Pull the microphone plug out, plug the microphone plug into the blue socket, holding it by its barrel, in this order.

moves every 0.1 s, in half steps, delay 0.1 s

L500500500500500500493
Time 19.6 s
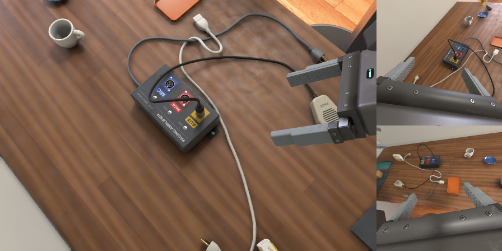C572 R517607421460561432414501551110e535572529 L523613291419558504532539586110e641563276

L492512500503498497500
L475532501506496493481
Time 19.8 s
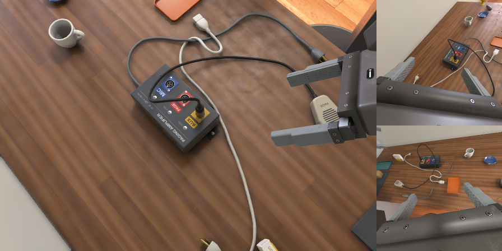C572 R517607421460561432414501551110e535572529 L523613291419558504532539586103e640563275

L457558505511494489500
L443582509516492486488
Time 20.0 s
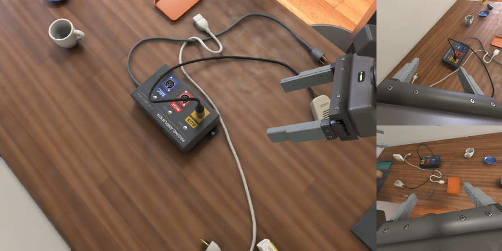C572 R518607421460561432414501551110e535572529 L518620292421562505532533589084e634563272

L440594521519492483500
L444598530519490483489
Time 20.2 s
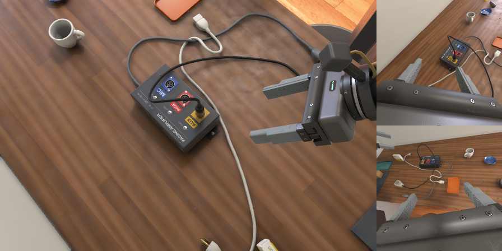C572 R517607421460561432414501551110e535572529 L514627293424564507531527591079e623565267

L453598543519490483500
L458596553519490483488
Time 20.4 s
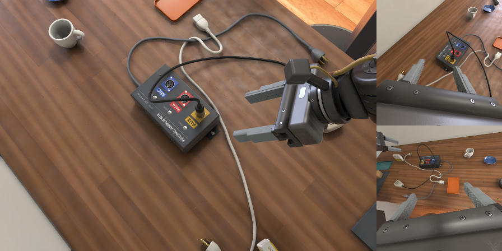C572 R517607421460561432414501551110e535572529 L509636296427568509529520594068e612569262

L461596558519490483500
L460594555519490483494
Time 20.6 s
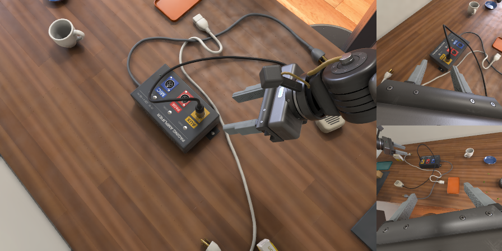C572 R517607421460561432414501551110e535572529 L505645302431572511527512595056e600575259

L460584545517490484500
L464566532514492487500
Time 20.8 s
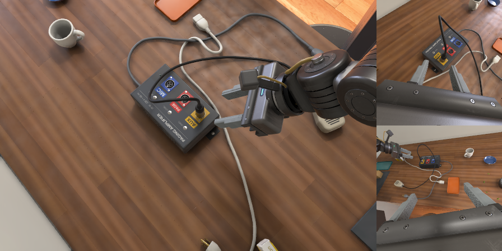C572 R517607421460561432414501551110e535572529 L501653307435575513525504597049e590585256

L477542516508494492500
L490518507
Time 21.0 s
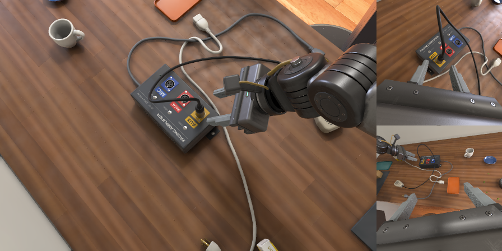C572 R517607421460561432414501551110e535572529 L498658308437576515523500597049e585593255

hold
hold
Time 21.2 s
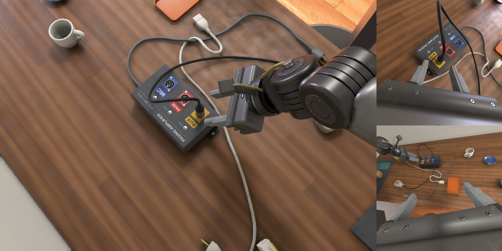C572 R517607421460561432414501551110e535572529 L498659309437576515522500597049e584594255

hold
hold
L498504499500502500491
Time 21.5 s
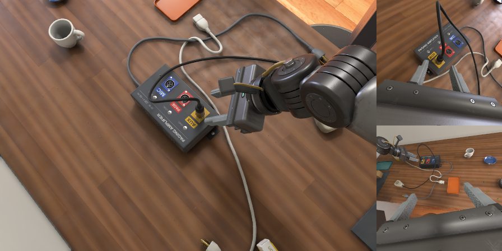C572 R517607421460561432414501551110e535572529 L498659309437576514522500597049e584594255

L484518504
L469536508500500500484
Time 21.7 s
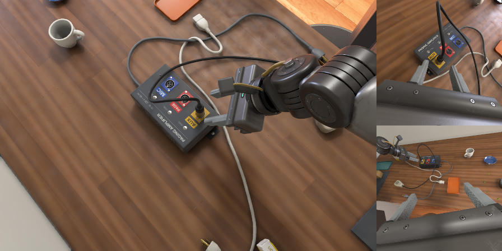C572 R517607421460561432414501551110e535572529 L498659309437576515523500597049e584596255

L461544512
L462542508500500500495
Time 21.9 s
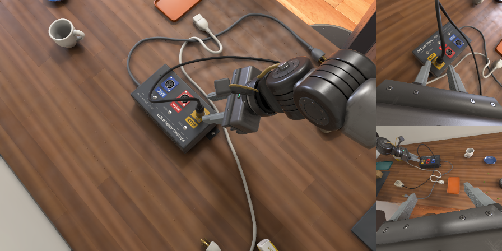C572 R518607421460561432414501551110e535572529 L494663310437576515523500597033e580605256

L473530507
L484520506
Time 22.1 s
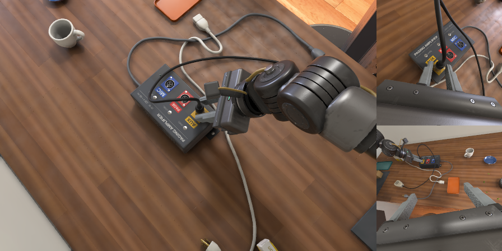C572 R517607421460561432414501551110e535572529 L490668310437577515523500597028e577611256

L493508504
hold
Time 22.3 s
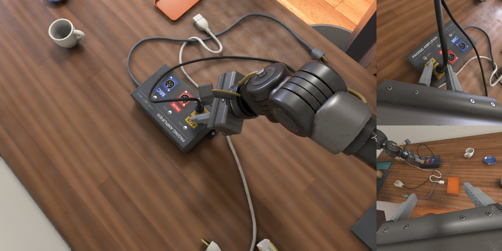C572 R517607421460561432414501551110e535572529 L490668311437576515523500597028e576613257

hold
L500500500500500500471
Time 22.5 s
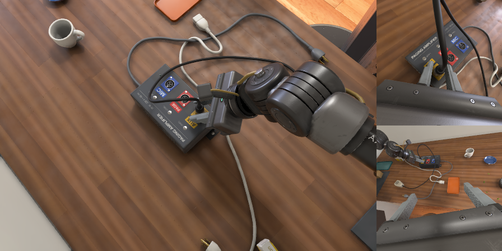C572 R517607421460561432414501551110e535572529 L489669311437576515523500597028e576613257

hold
hold
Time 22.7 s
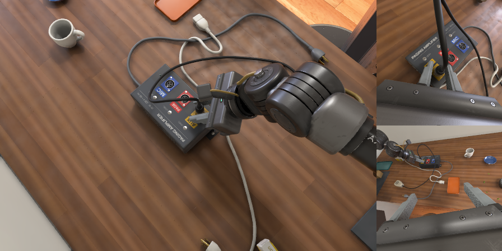C572 R517607421460561432414501551110e535572529 L489669311437576515523500597028e576613257

hold
hold
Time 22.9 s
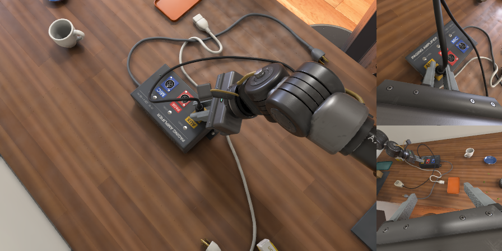C572 R517607421460561432414501551110e535572529 L489669311437576515523500597018e576613257

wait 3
L500494500
L502490501
L502484501
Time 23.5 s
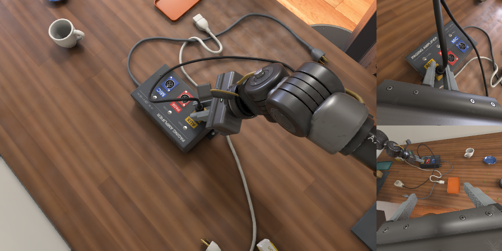C572 R517607421460561432414501551110e535572529 L489669311438577515523500597018e576613257

L502480501
L502474501
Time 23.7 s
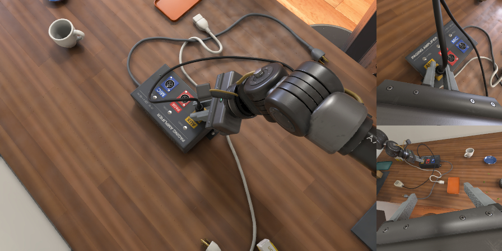C572 R517607421460561432414501551110e535572529 L489668311438577515523499597018e576613257

L502472501
L500474500
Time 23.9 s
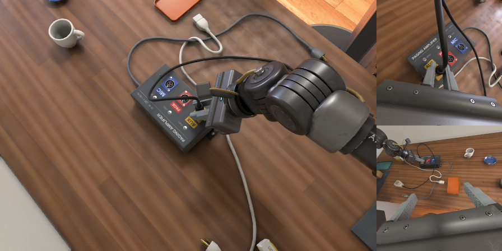C572 R517607421460561432414501551110e535572529 L489665311437576515523500597018e576612257

L501476498
hold
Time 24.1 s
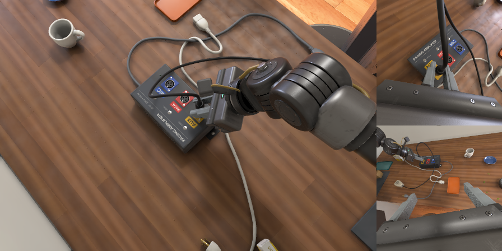C572 R517607421460561432414501551110e535572529 L489662311437576515523500597018e576612257

L502492501
hold
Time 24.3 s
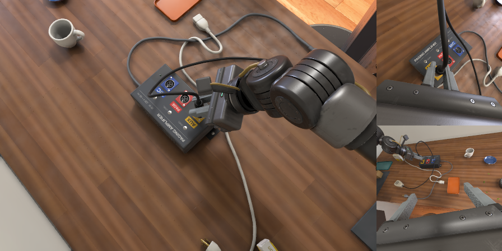C572 R517607421460561432414501551110e535572529 L489662310437576515523500597018e576612257

hold
L500500500
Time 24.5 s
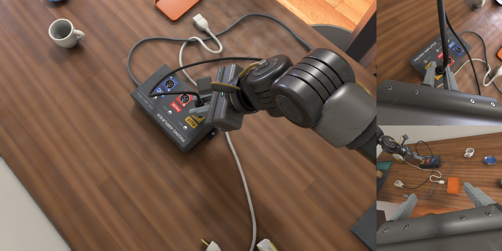C572 R517607421460561432414501551110e535572529 L489661311437576515523500597018e575612257

L489498509
L473496530e444556524
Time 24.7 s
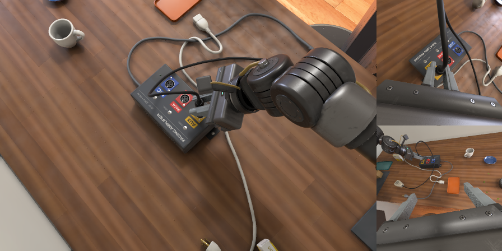C572 R517607421460561432414501551110e535572529 L489661311437576515523500597018e575613257

L450494554e403568542
L432496574e379552555
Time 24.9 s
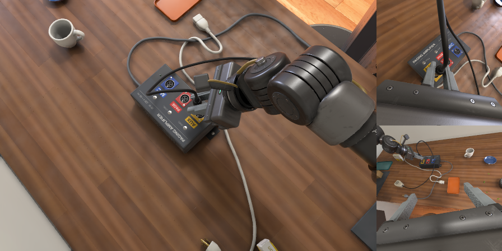C572 R518607421460561432414501551110e535572529 L487661314437576516523499597018e567620260

L427500577e382528558
L438506568e407506549
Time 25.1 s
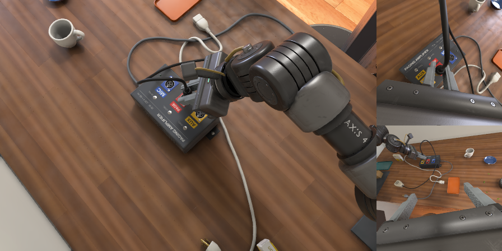C572 R517607421460561432414501551110e535572529 L478661323438577515523499597018e555623266

L460510547e444496530
L478514525e476494512
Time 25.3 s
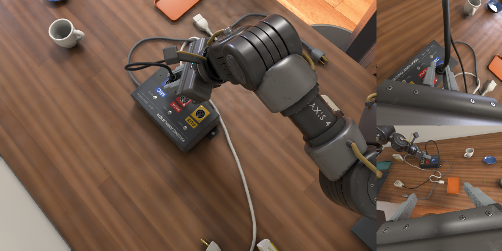C572 R517607422460561432414501551110e535572529 L474662327438577515523500597018e549623269

L493514509e495500505
hold
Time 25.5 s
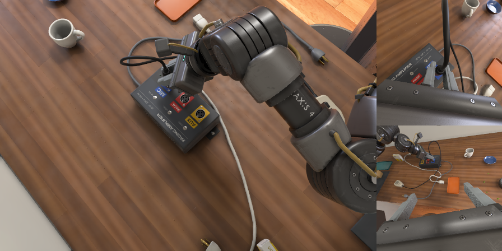C572 R517607421460561432414501551110e535572529 L472663329437577515523500597018e548623270

hold
hold
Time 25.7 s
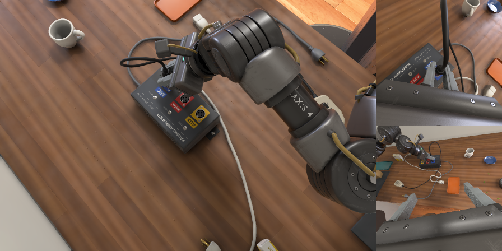C572 R517607421460561432414501551110e535572529 L472664329437577515523500597018e548623270

hold
L500502500e500494500
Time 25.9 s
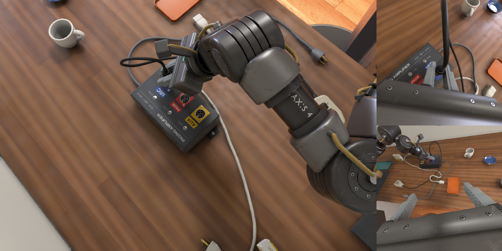C572 R517607421460561432414501551110e535572529 L472664329437577515523500597018e548623270

L500506500e504492495
L500510500e502492499
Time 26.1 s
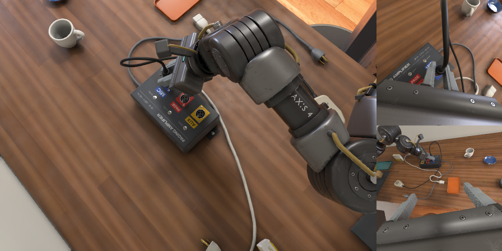C572 R517607421460561432414501551110e535572529 L472664329437577515523500597018e548622269

L500514500e505494497
hold
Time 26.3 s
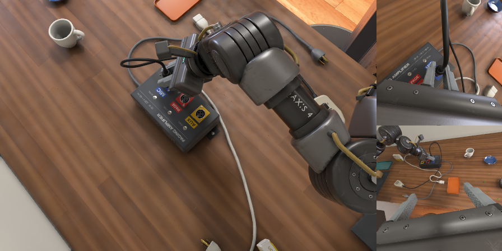C572 R517607421460561432414501551110e535572529 L472665329437576515523500597018e548622269

hold
L500502500
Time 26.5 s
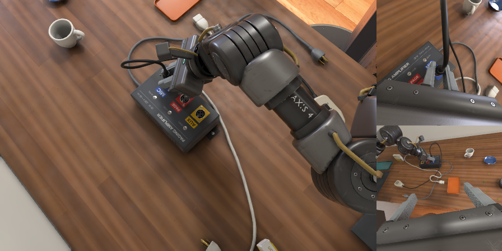C572 R517607421460561432414501551110e535572529 L472666329437577515523500597018e549621269

hold
hold
L500508500
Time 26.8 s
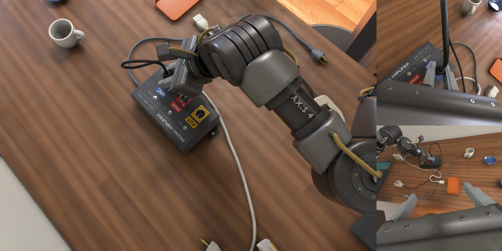C572 R517607421460561432414501551110e535572529 L472666329437576515523500597018e549621269

L500516500
L500522500
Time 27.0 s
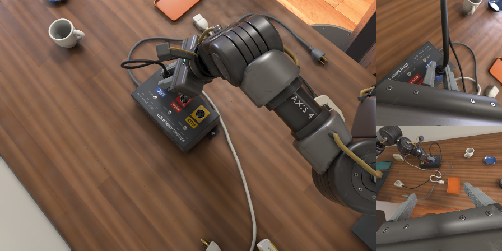C572 R517607421460561432414501551110e535572529 L472666329437576515523500597018e549622269

L500524500499500498500
L499522502
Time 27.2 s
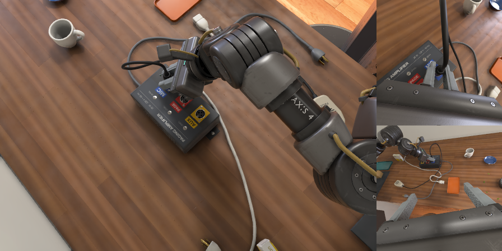C572 R518607421460561432414501551110e535572529 L472668329437576515523500597018e550622268

L498524501
L498524499
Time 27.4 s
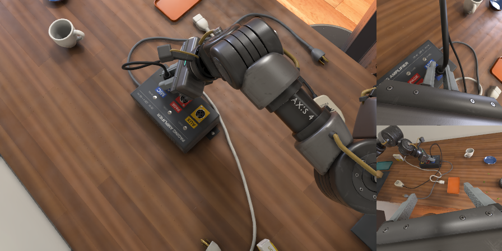C572 R518607422460561432414501551110e535572529 L472668329437576514523500597018e549623269

L500518500
L500508500
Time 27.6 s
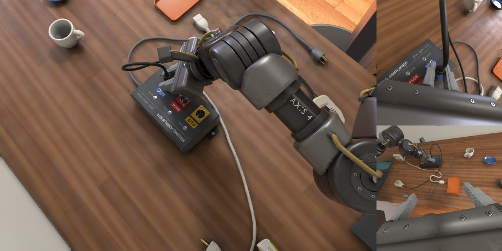C572 R518607421460561432414501551110e535572529 L472669329437576515523500597018e550623269

L500498500501500498500
L500496500
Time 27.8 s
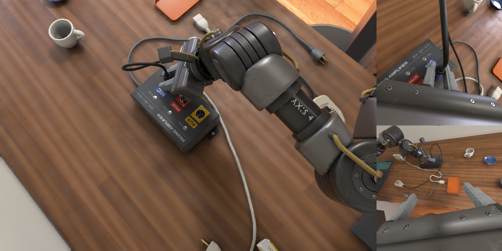C572 R518607422460561432414501551110e535572529 L472669329437576515523500597018e549623269

L500496500500500500500
hold
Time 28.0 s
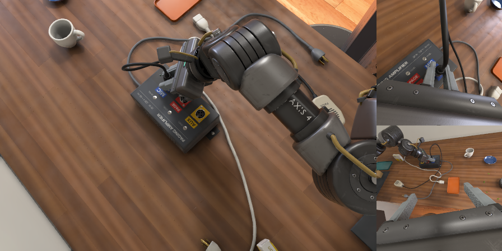C572 R517607421460561432414501551110e535572529 L472669329438577515523500597018e549623269

hold
hold
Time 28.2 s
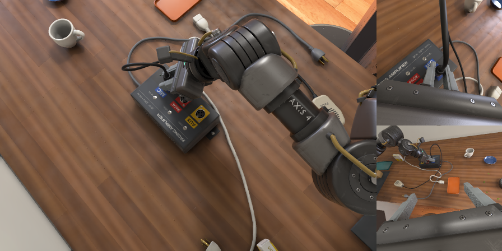C572 R517607421460561432414501551110e535572529 L472669329437577515523500597018e549623269

L500496500500500500522
hold
hold
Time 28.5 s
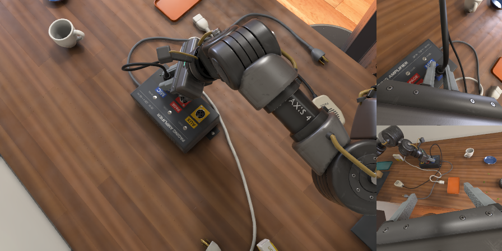C572 R517607421460561432414501551110e535572529 L472668329437577515523500597023e549622269

hold
hold
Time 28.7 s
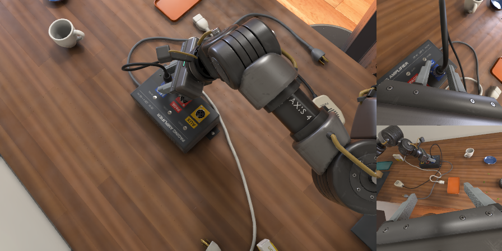C572 R517607421460561432414501551110e535572529 L472668329437577515523500597040e549622269

hold
L509490498500500500510
L524472496
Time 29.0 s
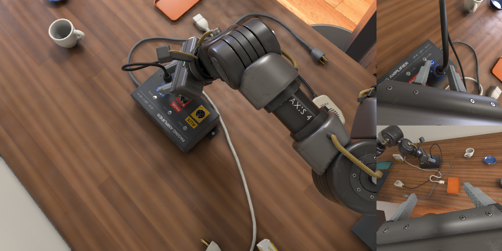C572 R517607421460561432414501551110e535572529 L472668329438577515523500597050e549622269

L540444490499500502508e518450480
L553420488e523424475
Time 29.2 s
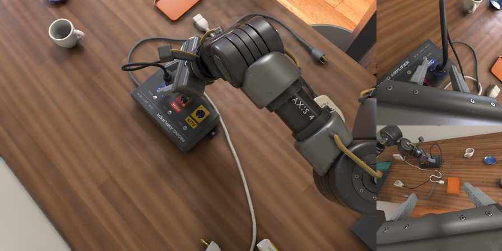C572 R517607421460561432414501551110e535572529 L475665329437576515523500597056e551619267

L554408486500500500507e525412478
L549408489e521422485
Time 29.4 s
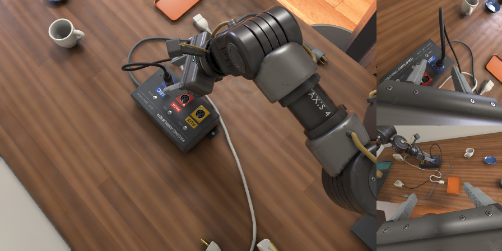C572 R517607421460561432414501551110e535572529 L480657327437576515523500597064e553611265

L534430491e513446491
L518462495e503472497
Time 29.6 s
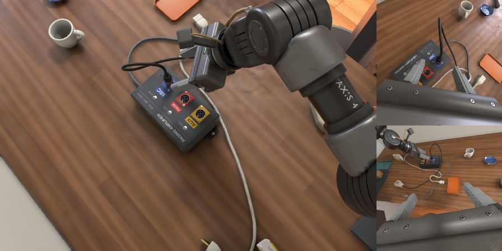C572 R517607421460561432414501551110e535571529 L485647326437576515523500597065e555604264

hold
L500498500
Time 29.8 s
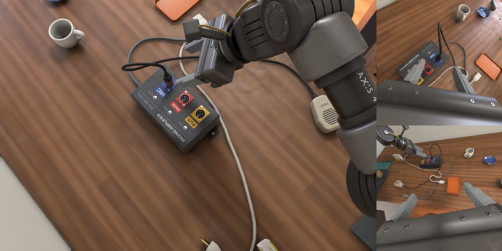C572 R517607421460561432414501551110e535572529 L485646326437576515523500597065e555604263

hold
hold
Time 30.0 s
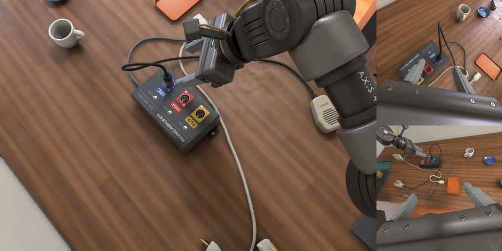C572 R517607421460561432414501551110e535572529 L485646326437576515523500597065e555604263

hold
hold
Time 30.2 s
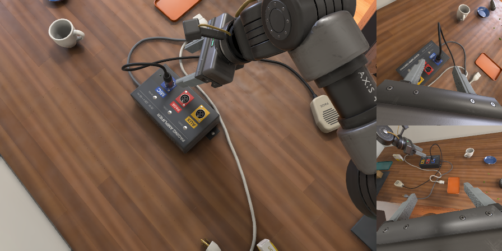C572 R517607421460561432414501551110e535572529 L485646326437576515523500597065e555604263

hold
hold
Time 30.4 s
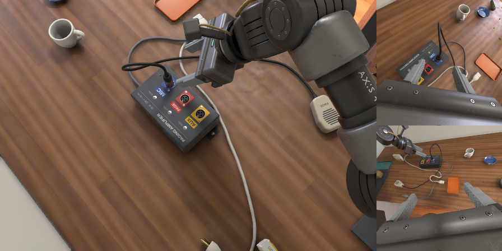C572 R517607421460561432414501551110e535572529 L485646326437576515523500597065e555604263

hold
hold
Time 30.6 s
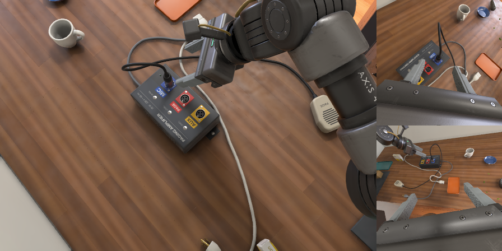C572 R517607421460561432414501551110e535572529 L485646326437576515523500597065e555604263

hold
hold
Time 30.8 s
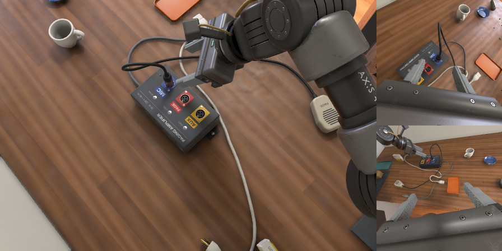C572 R517607421460561432414501551110e535572529 L485646326437576515523500597065e555604263

done
